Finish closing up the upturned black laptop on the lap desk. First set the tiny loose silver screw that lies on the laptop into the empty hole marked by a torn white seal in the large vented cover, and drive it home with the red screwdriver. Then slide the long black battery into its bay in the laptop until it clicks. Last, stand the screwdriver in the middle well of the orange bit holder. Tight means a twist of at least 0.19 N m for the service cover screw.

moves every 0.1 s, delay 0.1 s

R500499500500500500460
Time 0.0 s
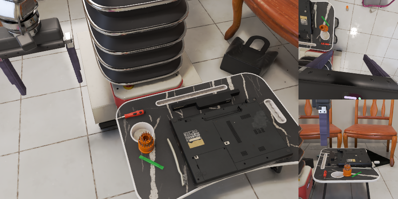C552 R437623358500600500404500471128

R504500500500500500460
R510503500500499500460
R522508501
R535513501500498500460
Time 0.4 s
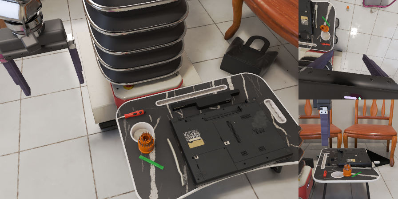C552 R440624357500600500404500470117

R546517500500498500460
R552519499500497500460
R554520500500497500460
R555520500499497499460
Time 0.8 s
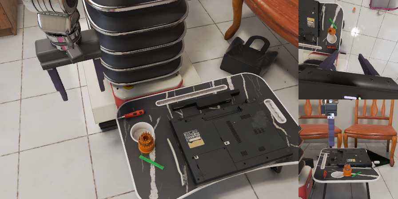C552 R458632358499600501405500467081

R555521500499497499460
R556521499499497499460
R556521500500497500460
R556520500500498500466
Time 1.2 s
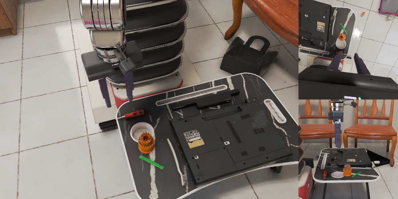C552 R481640357500600500407500464045

R556520500500498499500
R555520500500497499500
R555521500499497499500
R556520500499497499500
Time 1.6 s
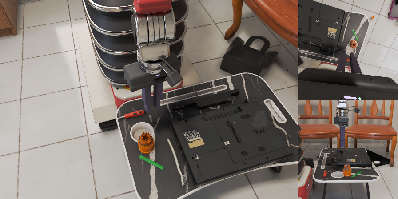C552 R503649357499600501408499460016

R556520500500497499500
R555520500500497499500
R555521500500497499500
R555521500499497499500
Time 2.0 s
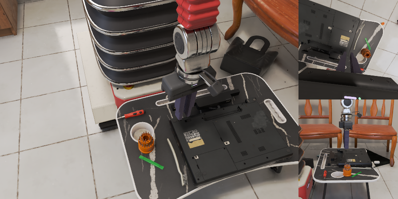C552 R525658357499600500410500457016

R549522500
R538524500500498499500
R525523500
R512519500
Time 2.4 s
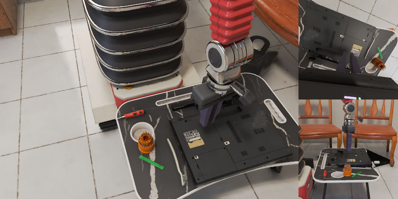C552 R543668357500600501411500454016

R504511500
R501504500
R500500500499500500500
R500499500
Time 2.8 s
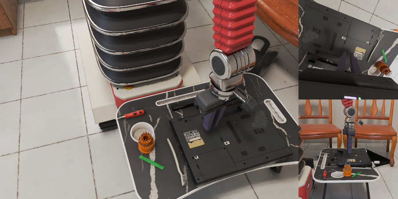C552 R545672357500600500411500454016

hold
hold
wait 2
R499498500
hold
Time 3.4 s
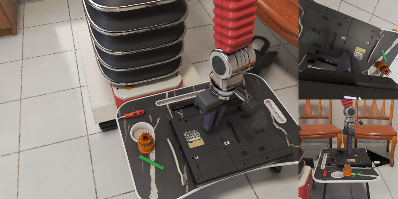C552 R545673357500600500411500454016

R500498500
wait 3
R499502501
R498507501
R497512502
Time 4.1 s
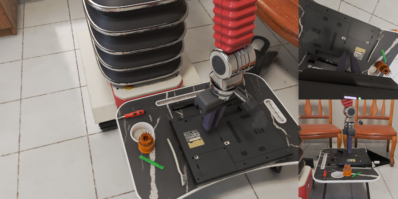C552 R545673357500600500411500454016

R498514502
R498513502
R499510501
R500507500
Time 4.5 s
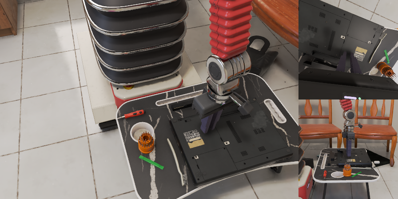C552 R544678358500600500411500454016

R500505500
R500502500
hold
R500499500
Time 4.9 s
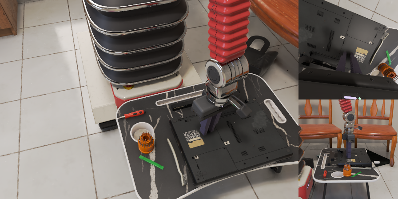C552 R544681358500600500411500454016

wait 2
R500499500
R500499500500500500484
hold
R500499500
hold
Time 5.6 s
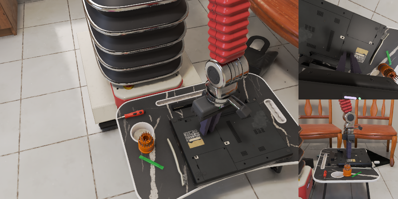C552 R544681358500600500411500454014

hold
hold
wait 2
R501494500
R502489499
